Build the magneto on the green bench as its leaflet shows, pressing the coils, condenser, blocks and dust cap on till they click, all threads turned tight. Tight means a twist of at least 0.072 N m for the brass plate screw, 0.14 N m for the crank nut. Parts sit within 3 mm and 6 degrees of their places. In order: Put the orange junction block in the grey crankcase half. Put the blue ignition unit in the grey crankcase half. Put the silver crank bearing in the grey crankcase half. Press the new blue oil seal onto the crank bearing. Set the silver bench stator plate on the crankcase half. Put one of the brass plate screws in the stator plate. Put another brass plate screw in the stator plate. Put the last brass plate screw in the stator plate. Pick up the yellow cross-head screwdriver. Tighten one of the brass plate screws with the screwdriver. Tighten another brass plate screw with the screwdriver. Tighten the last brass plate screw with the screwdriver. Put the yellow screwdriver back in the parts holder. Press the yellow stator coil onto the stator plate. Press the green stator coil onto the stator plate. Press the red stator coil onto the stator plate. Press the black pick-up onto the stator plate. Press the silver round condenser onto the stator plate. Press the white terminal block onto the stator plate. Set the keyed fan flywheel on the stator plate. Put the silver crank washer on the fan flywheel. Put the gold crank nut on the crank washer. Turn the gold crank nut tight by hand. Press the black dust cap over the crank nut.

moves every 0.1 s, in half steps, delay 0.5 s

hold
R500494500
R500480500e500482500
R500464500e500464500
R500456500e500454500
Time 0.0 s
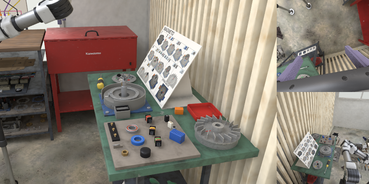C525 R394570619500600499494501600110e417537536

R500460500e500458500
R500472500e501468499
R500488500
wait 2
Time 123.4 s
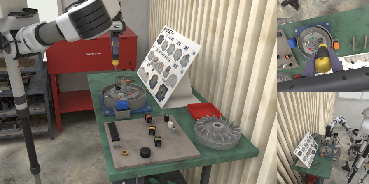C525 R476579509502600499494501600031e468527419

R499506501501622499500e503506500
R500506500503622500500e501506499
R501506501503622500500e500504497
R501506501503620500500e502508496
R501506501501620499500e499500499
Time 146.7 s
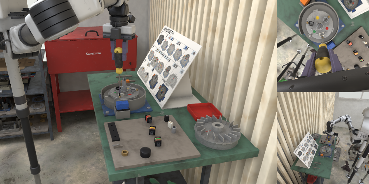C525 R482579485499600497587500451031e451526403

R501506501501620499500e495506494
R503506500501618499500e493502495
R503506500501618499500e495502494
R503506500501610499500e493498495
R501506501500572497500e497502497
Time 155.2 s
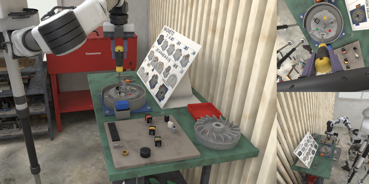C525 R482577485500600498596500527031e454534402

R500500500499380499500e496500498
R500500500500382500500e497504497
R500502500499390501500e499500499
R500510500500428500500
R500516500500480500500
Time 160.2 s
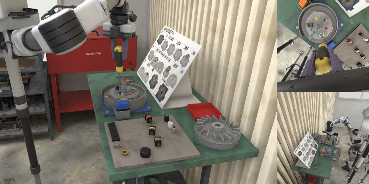C525 R482578485499600497599500484031e454535402

R500498500500380500500e496502496
R500500500500380500500e497504497
R500500500500382500500e494498497
R500500500499382499500e503514497
R500500500499390499500e499506496
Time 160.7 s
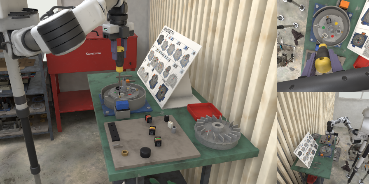C525 R482578485501600498561500579031e454535401

R500510500500428500500e494496497
R500518500500480500500e492492497
R500514500500542500500e489478500
R500506500500590500500e489470502
R500506500500614500500
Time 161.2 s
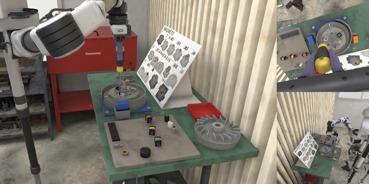C525 R482578485502600500462501592031e453537401

R500506500500620500500
R500506500501622501500e494480505
R501506501501622501500e501496501
R501506501501620501500e506502503
R500506500503620500500e506514497
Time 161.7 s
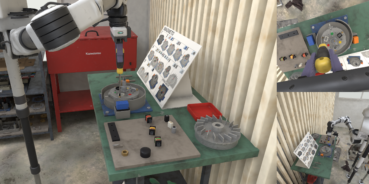C525 R482579485502600499501501600031e450530401

R500506500501622499500e501504499
R501506501503622500500e503504500
R501506501501622499500e501504499
R500506503501620499500e500504497
R501506501501620499500e500506497
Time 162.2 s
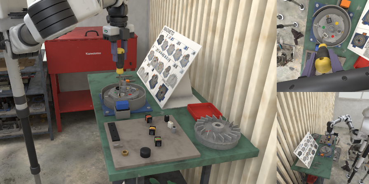C525 R482580485501600497588501547031e450526402

R501506501501620499500e496500496
R501506501501622499500e499508496
R501506501501622499500e496502496
R501506501501622499500e496504496
R503506500501622499500e496506496
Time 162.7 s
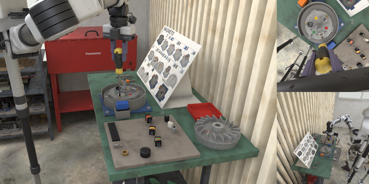C525 R482580485498600497584500445031e450526402

R503506500501620499500e495506494
R503506500501620499500e497508494
R501506501500622497500e496500496
R501506501499614499500e496500496
R503506500500574500500
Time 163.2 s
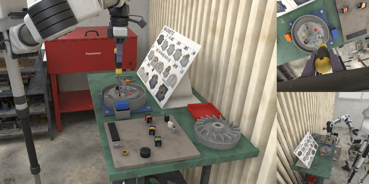C525 R482580485497600499492499400031e450526402

hold
hold
R500504500499502499500
hold
hold
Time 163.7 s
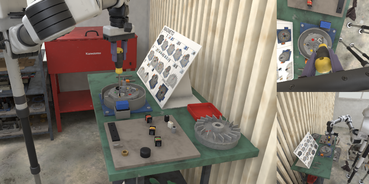C525 R482580485498600501415499448031e448526401

R501496499
R501488499500494500500
R501486499500454500500e516526499
R500494500499408499500e530550500
R501500501500386500500
R500500500500382500500e521534502
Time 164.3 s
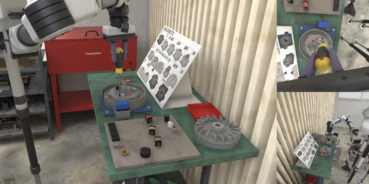C525 R482580485498600501413499450031e448526401

R500500500500382500500e513518502
R500500500499382499500e503496503
R500500500500382500500e498488504
R500498500500382500500e499492501
R500500500500380500500e499494501
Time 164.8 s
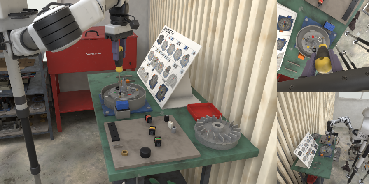C525 R482578485498600500461499408031e454535401

R500500500500380500500e503504500
R500500500500382500500e500498500
R500500500500382500500e500500500
R500500500499382499500e497496500
R500500500500380500500e496498498
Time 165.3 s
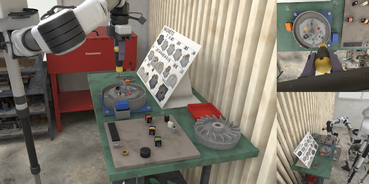C525 R482578485498600498561499421031e454534402

R500498500500380500500e500506497
R500498500500382500500e500508497
R500500500500382500500e501510499
R500500500500382500500e496500498
R500500500500380500500e499508496
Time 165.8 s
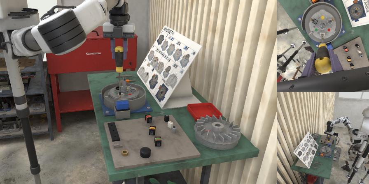C525 R482578485501600497599500516031e454534402

R500500500499380499500e497502497
R500500500499382499500e497502497
R500502500497390500500e497498497
R500510500499428501500
R500516500500480500500
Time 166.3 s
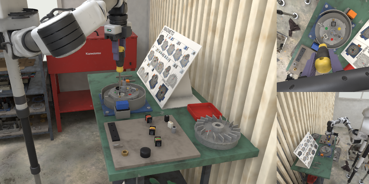C525 R482578485502600499533500594031e454536401

R500514500500542500500
R500506500500590500500
R500506500500614500500
R500506500500620500500e480452505
R500506500500622500500e488468505
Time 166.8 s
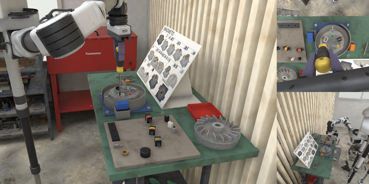C525 R482579485501600500451501587031e454537400

R500506500503622500500e496486504
R500506500503620500500e504506502
R500506500503620500500e504506502
R501506501503622500500e504506502
R501506501503622500500e503504500
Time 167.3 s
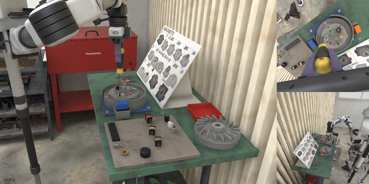C525 R482580485502600498532501595031e449527402

R501506501501620499500e500500500
R501506501501620499500e501506499
R501506501501622499500e497500497
R501506501501622499500e499504496
R501506501501620499500e499504499
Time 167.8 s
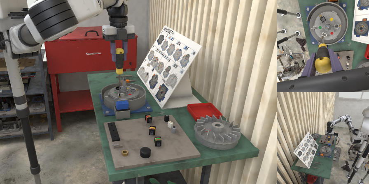C525 R482580485500600497599500516031e450526402

R501506501501620499500e495504494
R501506501501622499500e496506496
R501506501501622499500e497508494
R503506500501620499500e497508494
R503506500501620499500e497508494
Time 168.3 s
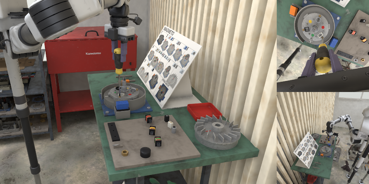C525 R482580485498600497562499421031e450526402

R503506500501622499500e493502495
R503504500500614497500e492494497
R501504501499574499500
hold
hold
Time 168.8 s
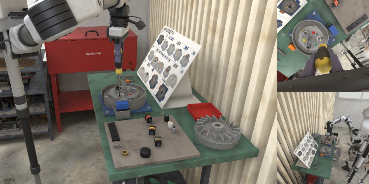C525 R482580485497600500461499408031e449527401

R501504499
hold
R501496499
R501488499500494500500
R501486499500454500500
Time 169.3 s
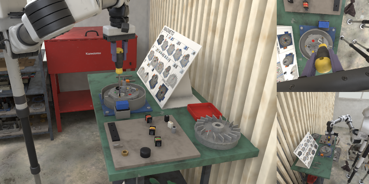C525 R482580485498600501413499450031e448525401

R500492500500410500500e526546498
R500500500500386500500e533560500
R500502500500382500500e527548502
R500500500499382499500e514518503
R500500500499382499500e503498500
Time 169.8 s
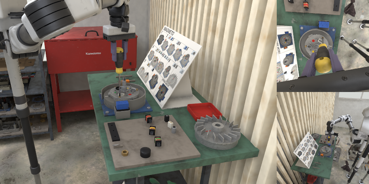C525 R482578485498600501416499446031e449527401

R500500500500382500500e501496501
R500500500500382500500e499492501
R500500500500382500500e499494501
R500498500500380500500e501500501
R500500500500380500500e499496501
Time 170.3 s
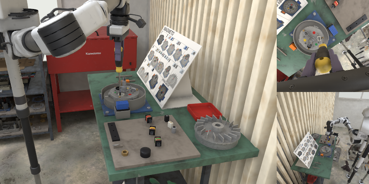C525 R482578485498600499502499400031e454535402

R500500500500382500500e500504497
R500500500500382500500e497496500
R500500500500380500500e504510502
R500498500500380500500e499502499
R500500500500382500500e500508497
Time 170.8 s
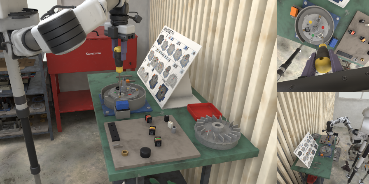C525 R482578485499600498589500454031e454534402

R500500500499382499500e497502497
R500500500500382500500e496498498
R500498500500382500500e497504497
R500500500500382500500e494498497
R500500500499380499500e499504499
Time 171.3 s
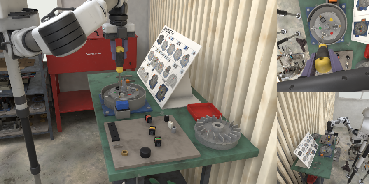C525 R482578485501600498583500556031e454535401

R500502500499388499500e496498498
R499510501500428500500
R500516500500480500500e496496498
R500514500500542500500
R500506500500590500500e489470502
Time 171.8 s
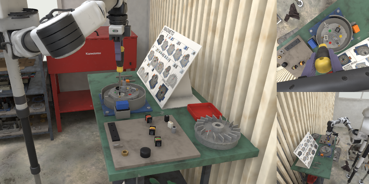C525 R482578485502600500491500600031e453536401

R500506500500614500500
R500506500501620501500
R500506500501622501500e494478505
R500506500501622501500e501494504
R501506501501622501500e506502503
